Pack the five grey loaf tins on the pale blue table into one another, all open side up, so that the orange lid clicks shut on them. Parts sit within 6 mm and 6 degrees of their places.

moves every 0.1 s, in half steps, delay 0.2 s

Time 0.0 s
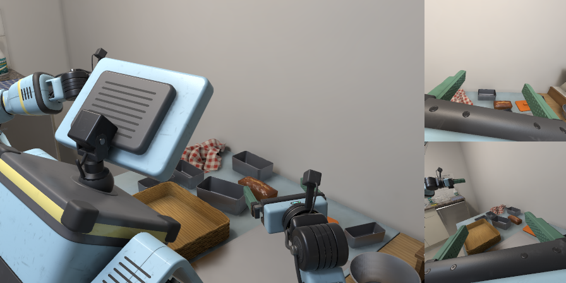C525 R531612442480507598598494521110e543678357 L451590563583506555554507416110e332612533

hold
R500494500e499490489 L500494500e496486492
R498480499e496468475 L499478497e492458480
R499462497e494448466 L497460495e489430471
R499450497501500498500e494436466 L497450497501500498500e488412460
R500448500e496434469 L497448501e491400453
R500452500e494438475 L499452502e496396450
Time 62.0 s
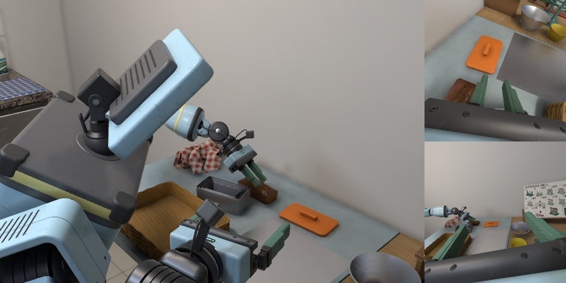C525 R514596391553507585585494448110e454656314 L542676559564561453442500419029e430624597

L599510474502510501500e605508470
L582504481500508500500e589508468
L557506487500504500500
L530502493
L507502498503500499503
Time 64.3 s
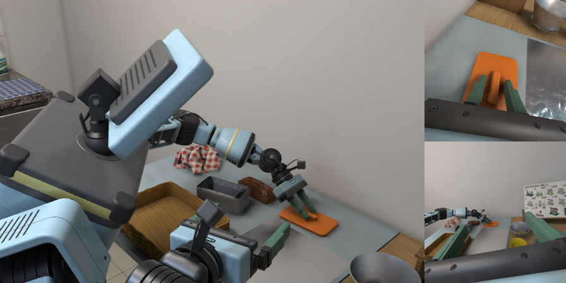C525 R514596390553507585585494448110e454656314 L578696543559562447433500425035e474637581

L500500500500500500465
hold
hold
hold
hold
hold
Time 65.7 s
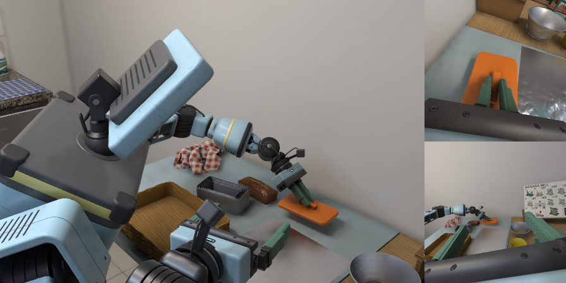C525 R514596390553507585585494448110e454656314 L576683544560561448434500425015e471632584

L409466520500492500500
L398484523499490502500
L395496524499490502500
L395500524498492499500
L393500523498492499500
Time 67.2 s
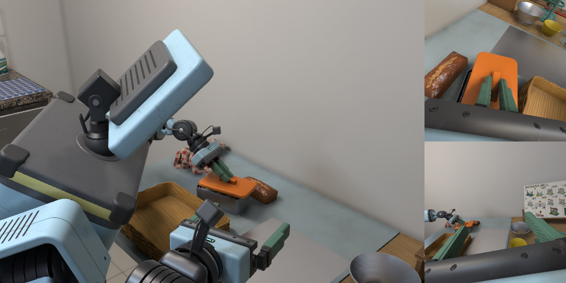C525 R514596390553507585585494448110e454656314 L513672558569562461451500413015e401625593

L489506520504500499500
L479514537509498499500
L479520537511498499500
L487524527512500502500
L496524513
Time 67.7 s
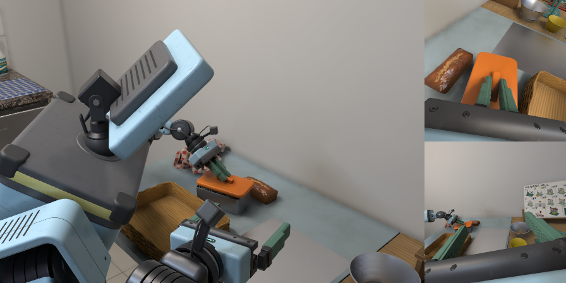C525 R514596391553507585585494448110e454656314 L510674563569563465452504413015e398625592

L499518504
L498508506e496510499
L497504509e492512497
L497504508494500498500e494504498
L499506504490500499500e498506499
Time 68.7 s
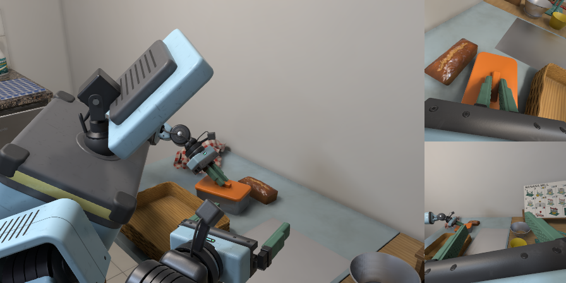C525 R514596390553507585585494448110e454656314 L509681567569561462452500412015e397628591

hold
L500508500
L500514500
L500518500
L500520500
L498520499
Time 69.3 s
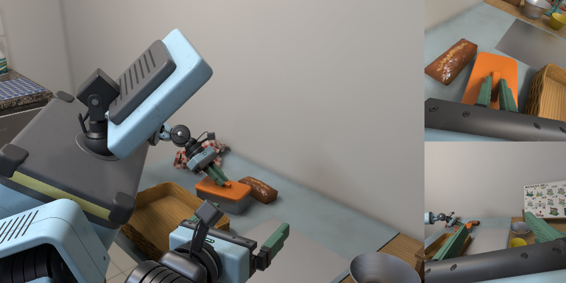C525 R514596390553506585585494448110e454656314 L509681567569561462452500413015e397628591

L498518499
L498512499
L498504499
L498498499
L498494499
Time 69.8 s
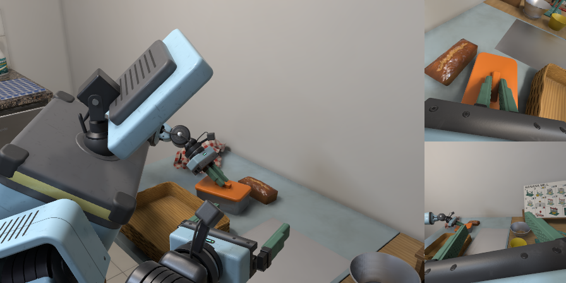C525 R514596390553507585585494448110e454656314 L509681567570560462452501413015e397628591

hold
hold
hold
L500500500
hold
hold
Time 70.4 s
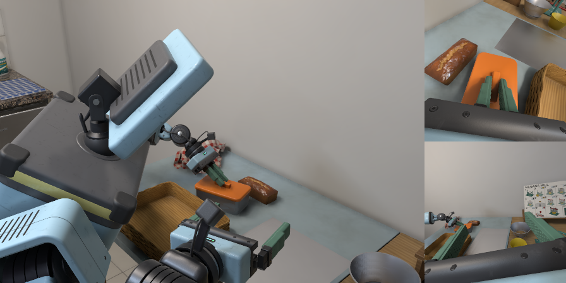C525 R514595391553507585585494448110e454656314 L509681567569561462451500413015e397628591

hold
L500500500500500500500
hold
hold
hold
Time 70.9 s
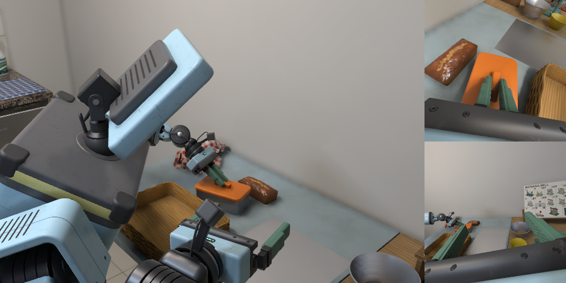C525 R514595391553507585585494448110e454656314 L509681567570561462451501413015e397628591

L500500500500500500519
hold
hold
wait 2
L495482503501500503500
L488454504501500503517
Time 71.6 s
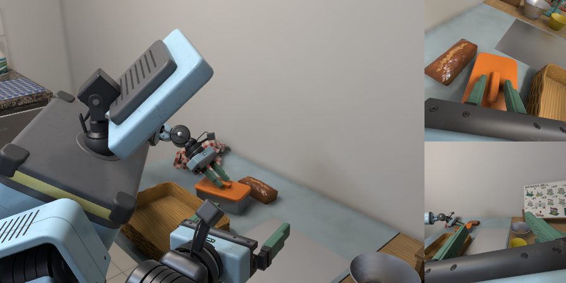C525 R514596390553507585585494448110e454656314 L509681567570560462451501413034e397628591

L475432513499500502500
L460420525500500500540e451506475
L446420530500500500528e445512469
L438428534500500500526
L443442532
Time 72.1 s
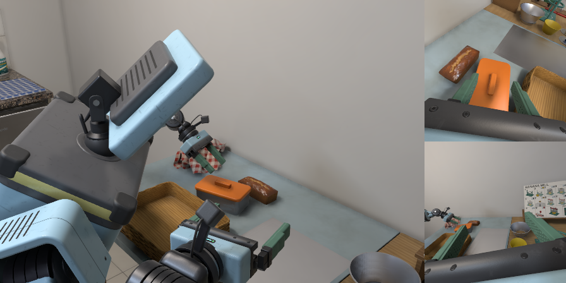C525 R514596390553507585585494448110e454656314 L502665571569562462452500412071e389627588

L456456525498502499500
L473474516
hold
hold
hold
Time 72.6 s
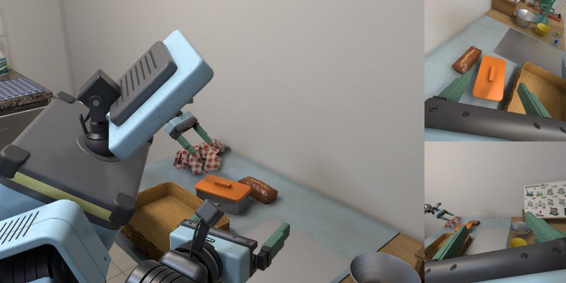C525 R514596390553507585585494448110e454656314 L490653578569561461451500413090e378629581

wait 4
L500498500
hold
L500500500
hold
hold
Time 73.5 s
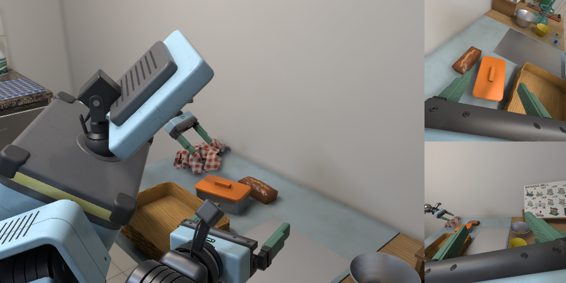C525 R514596390553507585585494448110e454656314 L490653577569561461451500413090e378629581

hold
hold
hold
hold
hold
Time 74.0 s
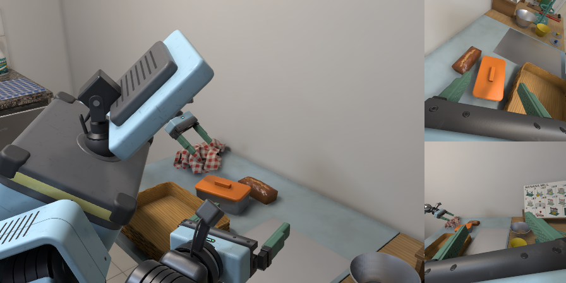C525 R514596390553507585585494448110e454656314 L490653577569561461451500413090e378628581

done
